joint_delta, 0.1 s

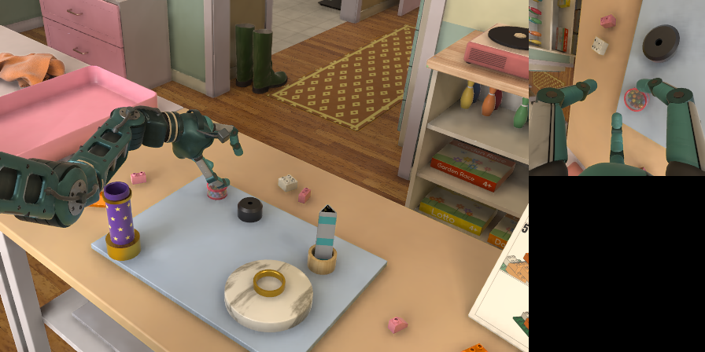R joints -5 40 48 -74 -48 -101, 719 -87 844, 46 -41 -79, -59 53 -61, 67, tips 0 -42 152, 36 21 153, -36 21 153. Torso joints 613. Camera -255 -464 1519, 80 23 -56, 30 -95 3

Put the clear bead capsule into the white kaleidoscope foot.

R500501495496501506501t500500500i500500500m500500500 T501
